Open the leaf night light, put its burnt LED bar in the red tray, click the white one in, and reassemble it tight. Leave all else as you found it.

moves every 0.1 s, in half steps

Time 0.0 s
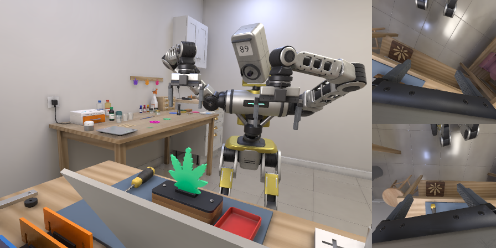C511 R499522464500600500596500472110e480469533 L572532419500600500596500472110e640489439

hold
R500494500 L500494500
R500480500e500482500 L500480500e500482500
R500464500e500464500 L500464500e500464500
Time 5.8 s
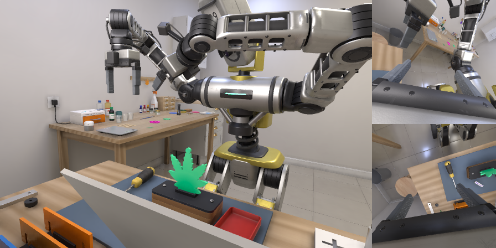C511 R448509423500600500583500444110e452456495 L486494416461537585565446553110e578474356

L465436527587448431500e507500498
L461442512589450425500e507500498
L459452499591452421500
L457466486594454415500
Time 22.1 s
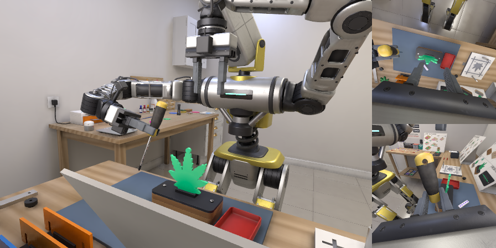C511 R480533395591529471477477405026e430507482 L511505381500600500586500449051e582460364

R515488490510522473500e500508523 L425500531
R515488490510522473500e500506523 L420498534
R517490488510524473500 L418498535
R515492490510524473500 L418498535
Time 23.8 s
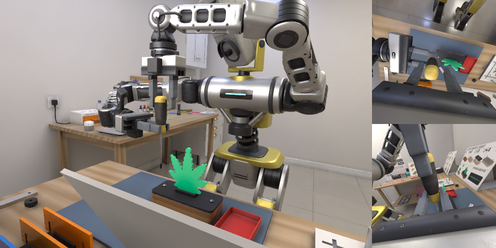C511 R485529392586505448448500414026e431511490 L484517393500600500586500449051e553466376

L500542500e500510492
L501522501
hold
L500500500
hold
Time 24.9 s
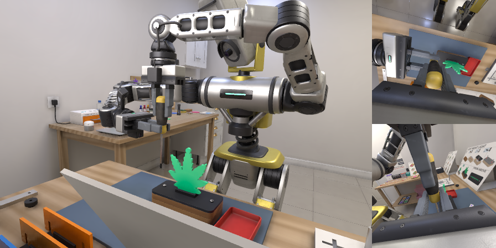C511 R486529391586505449449500414026e431511490 L483521393500600500586500448029e553467374

hold
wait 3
R496500501500500500520
hold
L500500500
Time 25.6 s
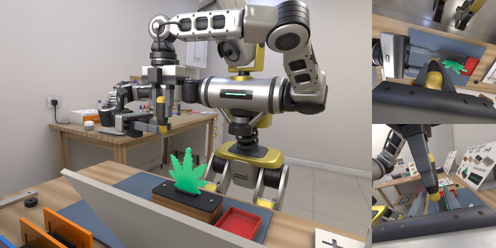C511 R485529392586505449449500414046e431511490 L484521393500600499586500448029e553467374

hold
hold
hold
R473498516500500500540
R447502532501500501540
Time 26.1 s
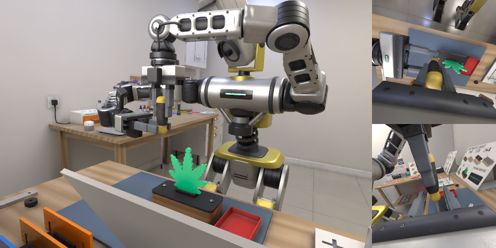C511 R482529394586505448448500414067e431511494 L484521393500600499586500448029e553467374

R444526526504500510540
R460556506512500520518 L501500496500508500500
R488576483516500527500e495494473 L507504473500544500500
R511586466519500529500e494494452 L513508452501586499500
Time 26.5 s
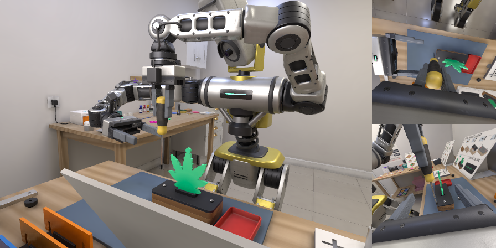C511 R475539395584519449448500414100e431510492 L484522391500600499578499437029e554468373

R523592459519500532500e493492441 L513510443501606499500
R523592459519500532500e496492438 L511508449500610500500
R518580464517500528500 L507504470500612500500
R515564470514500522500 L504500490500612500500e501516487
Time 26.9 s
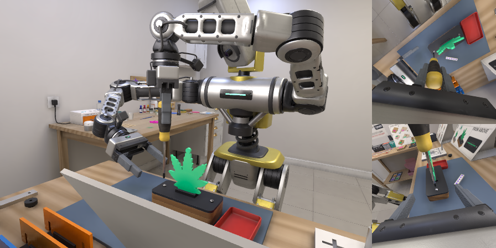C511 R480560385577545454449500414100e431509476 L487523381500600500500500400029e557476366

R508536483509502514500 L500502500500610500500e498512493
R503512494 L500500500500610500500
L500500500500610500500
L500500500500612500500e496514496
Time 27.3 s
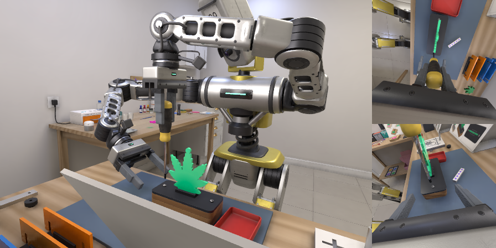C511 R481563384574550455448500414100e431508475 L487524381500600500427500431029e556479364

L500498500500612500500
L499498501500610500500
L500500500500610500500e497512497
L500500500500612500500
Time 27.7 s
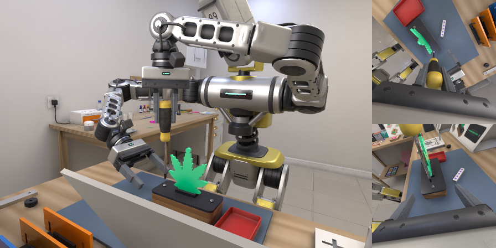C511 R481563384574550455448500414100e431508475 L487524381500600500400500496029e555481364

L500498500500612500500
L500500500500610500500e497510497
L500502500500610500500
L500500500500604500500
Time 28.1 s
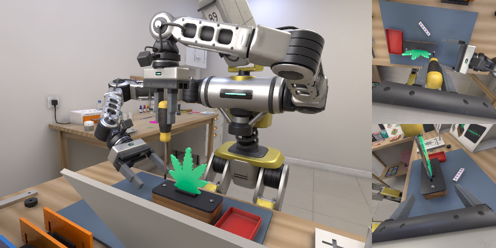C511 R481563384574550455448500414100e431508475 L487524381500600500428500570029e555484363

L500500500500566500500
L500500500500524500500
hold
hold
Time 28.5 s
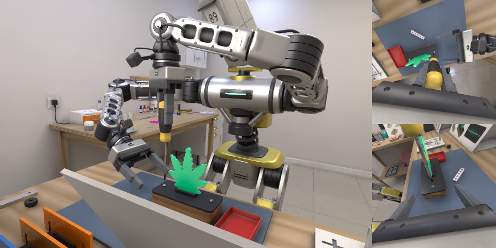C511 R481563384574550455448500415100e431508475 L487524381500600500452501588029e554485363

R522514488
R545526477
R551530474
R541526478
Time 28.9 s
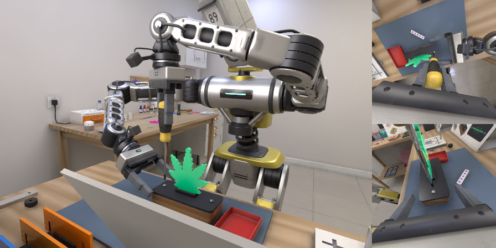C511 R488567380574550455448500414100e432511469 L487524381500600500451500587029e554485363

R524516487
hold
hold
hold
hold
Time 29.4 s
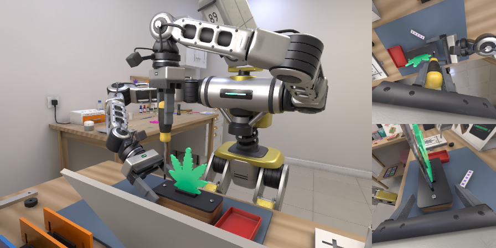C511 R491569379574550455448500414100e432512467 L487524381500600500451500587029e554485363

hold
R499498499
hold
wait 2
R500500500500498500460
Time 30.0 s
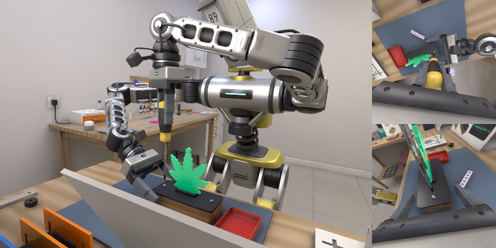C511 R491569378574550455449500414095e432512467 L487524381500600500451500587029e554485363

R500500500500498500460
R500500500500500500460
R500500500500502500490
R500500500500500500490
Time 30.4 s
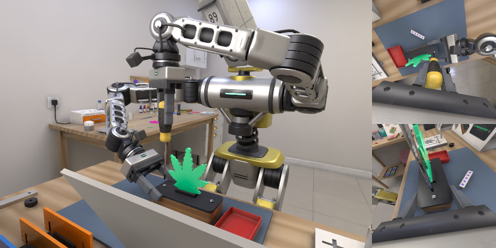C511 R491569379574550455449500414076e432512467 L487524381500600500451500587029e554485363

R499500499500500500490
hold
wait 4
L501510501501500501500
L500522503
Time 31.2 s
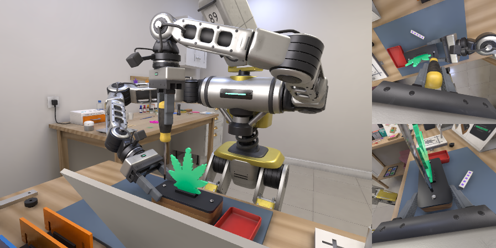C511 R491569378575550456449500414076e432512466 L487524381500600500451500587029e555486363

L500526500e506508494
L500522500500492500500
L500512500500452500500
L500506500500408500500
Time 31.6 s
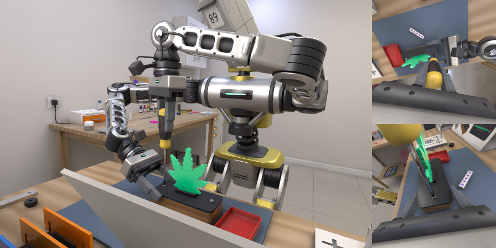C511 R491569378574550456449500414076e432512466 L487528381499600500440499580029e555487362

R499500501 L500506500500384500500e504486501
L500504500500380500500
L500504500500380500500
L500504500499380499500e500486506
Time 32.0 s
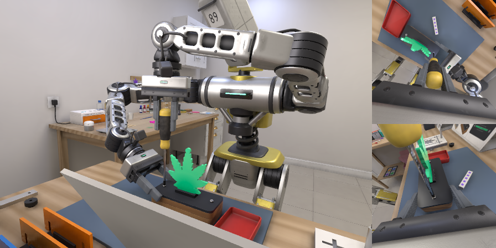C511 R491569378574550455449500414076e432512466 L487528381499600499400499506029e556484362

L500504500499380499500
L500504500500380500500e500486506
L500504500500380500500
L500504500501388499500e502484507
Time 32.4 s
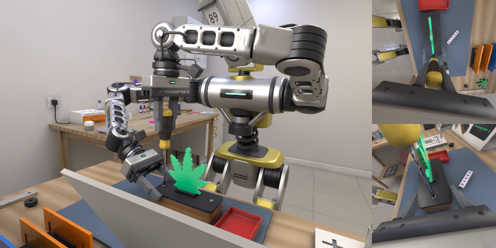C511 R491569378574550455449500414076e432512467 L487528381499600499439499421029e556480364

L500504500501428499500
L501504501499472499500
hold
hold
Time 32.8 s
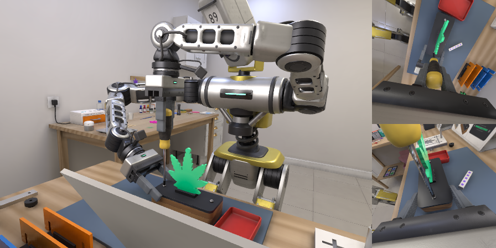C511 R491569378574550455449500414076e432512467 L487528381500600498458498409029e556479364

L500506500501452499500
L497506500501404499500
L497506500501384499500e496484510
L499506501500382500500
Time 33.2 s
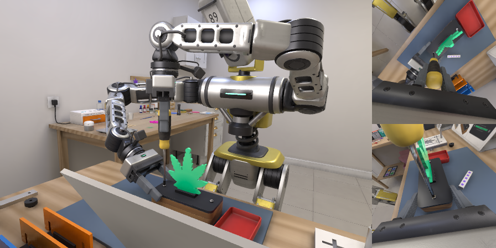C511 R491569378574550455449500414076e432512467 L486528381501600499512499401029e556478365

L499506501500382500500
L499506501500382500500e502482510
L499506501500382500500
L500506503499382501500e504480510
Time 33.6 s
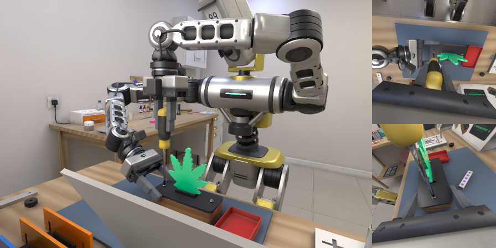C511 R491569378574550455449500414076e432512467 L486528381501600499583498445029e556473367

L499506501500382500500
L499506501501382501500e504478513
L499506501500382503500
L499506501499390501500
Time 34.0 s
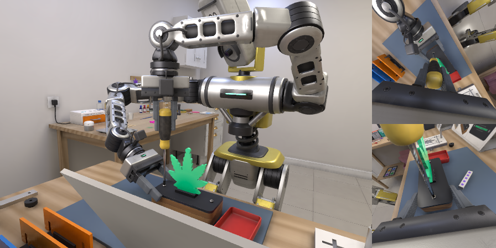C511 R491569378574550455449500414076e432512467 L487528381501600500593499537029e557468371

L499506501500430500500
L499506501501472501500
hold
hold
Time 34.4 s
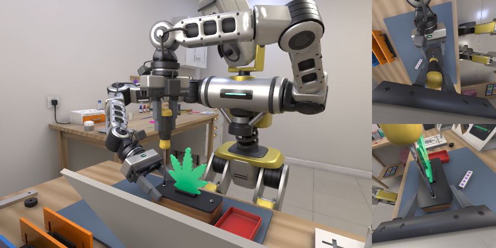C511 R491569378574550455449500414076e432512467 L487528381501600500583499556029e557467371

L500498500
L500492500500510500500
L500492500500550500500e503500497
L500496500500592500500e500510492
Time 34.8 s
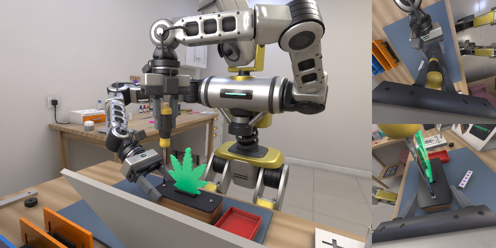C511 R491569378574550455449500414076e432512467 L487527381501600500594499535029e557468371

L500500500500614500500
L500500500500618500500
L499500499500618500500e496520490
L499498499501618499500
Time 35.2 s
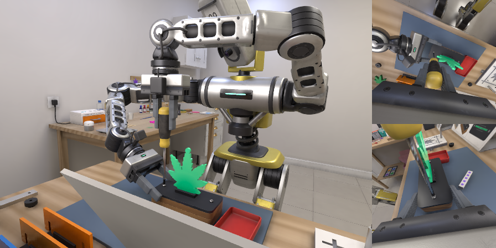C511 R491569378574550455449500414076e432512467 L487527380501600500587499451029e557472367

L499498501500620500500
L499500501500620500500e497518492
L500500500499618499500
L500500500499618499500
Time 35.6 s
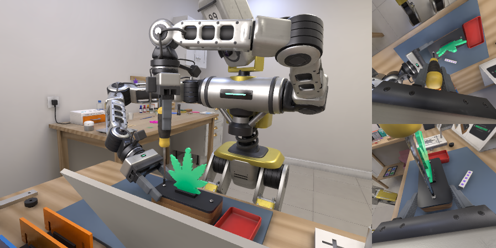C511 R491569378574550455449500414076e432512467 L486527381501600499508499400029e556478365

L499500501500620500500e497516492
L499500501500620500500
L499500501500618500500
L500500500500618500500e500514494
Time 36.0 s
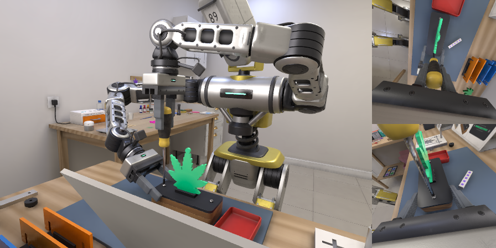C511 R491569378574550455449500414076e432512467 L486527381500600499437499422029e556481364

L500500500500618500500
L501500501499618499500
L501500501499620499500e497512497
L500500503501620499500
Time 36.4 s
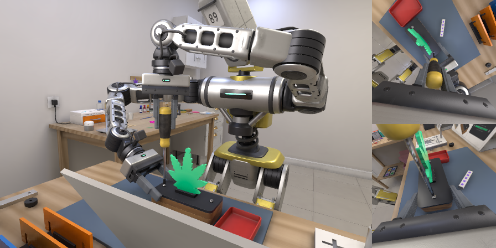C511 R491569378574550455449500414076e432512467 L486527381499600499400499499029e555483363

L500498500500618500500
L500500500500618500500e499510496
L500500500500620500500
L500500500500612500500
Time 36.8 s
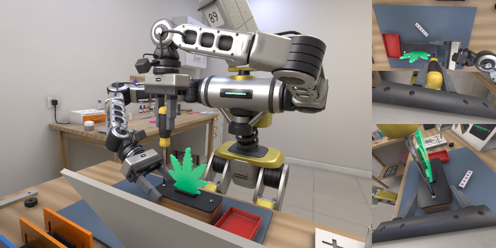C511 R491569378574550455449500414076e432512467 L486527381499600500434500576029e555486362

L501508501500570500500
L500514500500518500500
L500510500500456500500e503494500
L500506500500408500500e503486503
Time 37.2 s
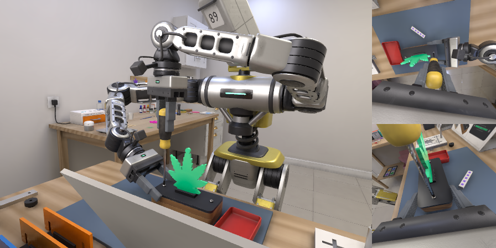C511 R491569378574550455449500414076e432512467 L487528381499600500433499574029e555487362

L499506501500384500500
L497506500500380500500
L497506500500380500500e501488504
R500500500 L499506499500378500500
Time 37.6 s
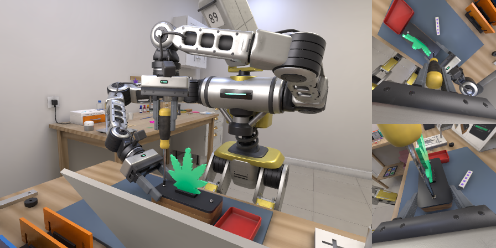C511 R491569378574550455449500414076e432512467 L486528381499600499400499497029e555485362

L499506499500378500500
L499506499500378500500e501486504
L499506499500378500500
L500506500500380500500e503482506
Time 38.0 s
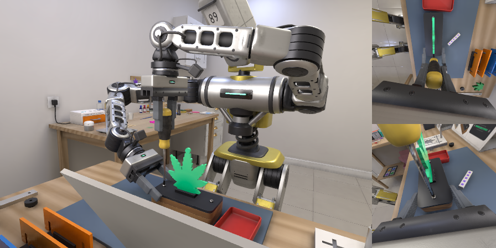C511 R491569378574550455449500414076e432512467 L486528381500600499438499421029e556482363

L500506500500380500500
L500506500500378500500
L499506499500378500500e502484507
L501506499500378500500
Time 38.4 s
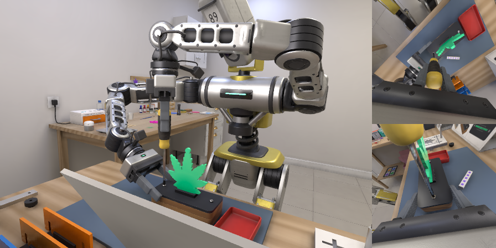C511 R491569378574550455449500414076e432512467 L486528381501600499520499402029e556478365

L501506499500378500500
L501506499500380500500e503480508
L500506500500380500500
L500506500499378499500
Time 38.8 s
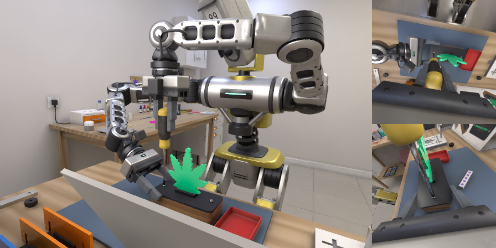C511 R491569378574550455449500414076e432512467 L486528381501600500588499452029e557474366

L500506500500378500500e503478511
L501506499500378500500
L501506501500380500500
L501506501499388499500e503478514
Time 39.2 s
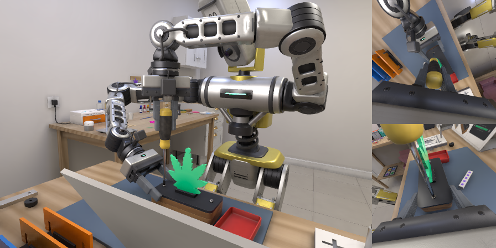C511 R491569378574550455449500414076e432512467 L487528381500600501593499536029e557470369

L501506501499428499500
L500506500500470500500
hold
hold
L500500500
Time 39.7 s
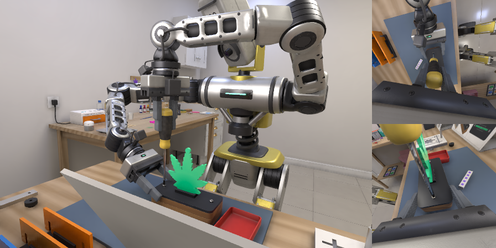C511 R491569378574550455449500414076e432512467 L487528381500600501583499556029e558468370

L499492501500506500500
L499492501500548500500
L500494500500592500500e497514492
L500500497500614500500
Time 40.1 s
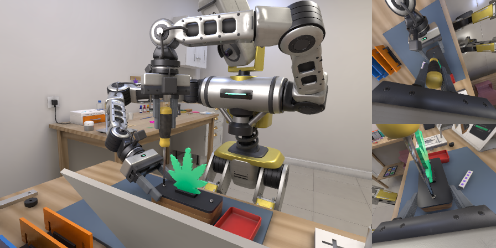C511 R491569378574550455449500414076e432512467 L487527381500600501597499525029e557469369

L499500499500618500500
L499500499499618499500e494520492
L499500501499618499500
L499500501501618499500
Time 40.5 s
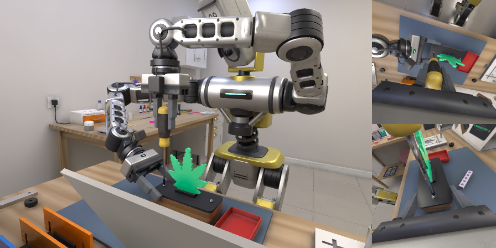C511 R491569378574550455449500414076e432512467 L486527381501600499581499442029e556474367

L500500500501618499500e497516492
L500500500500620500500
L499498501500620500500
L500500500500618500500e497516494
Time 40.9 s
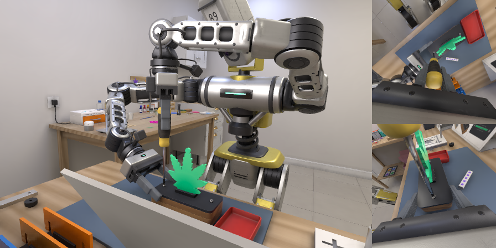C511 R491569378574550455449500414076e432512467 L486527381501600499508499400029e556478365

L500500500500618500500
L500500500500620500500
L499500501500620500500e499512496
L501500501500618500500
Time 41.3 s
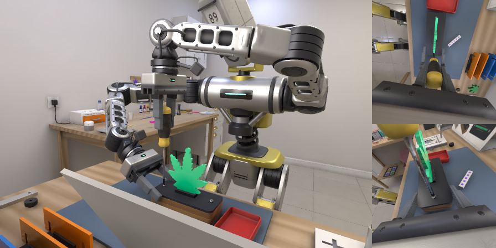C511 R491569378574550455449500414076e432512467 L486527381500600499429499430029e555482364

L501498501500618500500
L500500500499618499500e499512496
L499500501500618500500
L501500501500620500500
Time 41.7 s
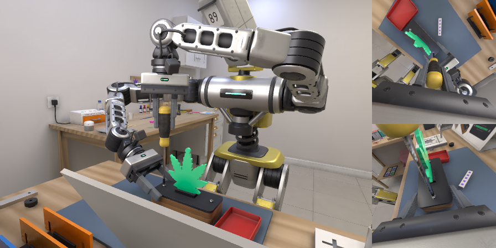C511 R491569378574550455449500414076e432512466 L486527381499600499400499509029e555484363

L501500501500620500500e500510497
L500500500500618500500
L500500500500610500500
L500508500500572500500
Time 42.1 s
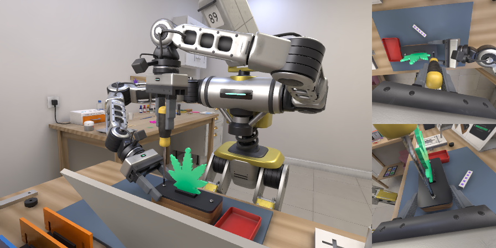C511 R491569378574550455449500414076e432512467 L486527381499600500447499585029e555488362

L500514500500520500500
L500510500500456500500e504496499
L500506500500406500500e504488501
L499506501500384500500
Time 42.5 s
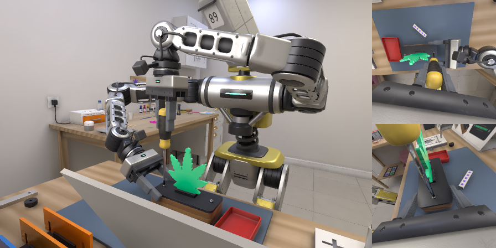C511 R491569378574550455449500414076e432512467 L486528381499600500426500567029e555487362

L497506500500380500500
L497506500500380500500e503488503
L499506499500378500500
L500506500501378501500
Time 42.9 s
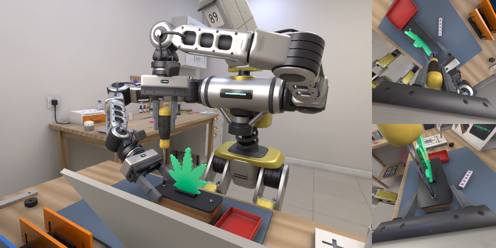C511 R491569378574550455449500414076e432512466 L486528381500600499401500486029e555484363

L500506500500378500500e504484504
L500506500500380500500
L499506499500380500500
L499506499500378500500
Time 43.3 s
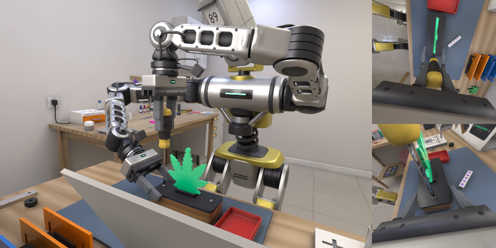C511 R491569378574550455449500414076e432512466 L486528381500600499446499416029e555482364

L500506500500378500500e503484506
L500506500499378501500
L500506500499378501500
L500506500500380500500e504482507
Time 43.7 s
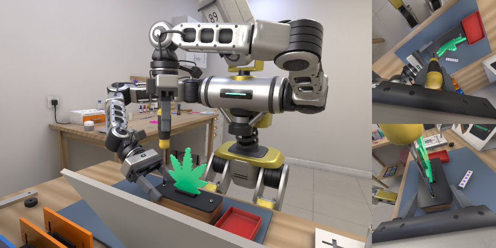C511 R491569378574550455449500414076e432512466 L486528381501600499531499405029e556478365

L500506500500380500500
L500506500500378500500
L500506500500378500500e506480508
L500506500499378501500
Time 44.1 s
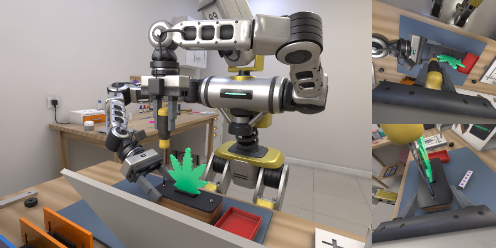C511 R491569378574550455449500414076e432512467 L486528381501600500593499462029e556474367

L501506501499378501500
L500506500500380500500e506478511
L500506500500388500500
L500506500500428500500
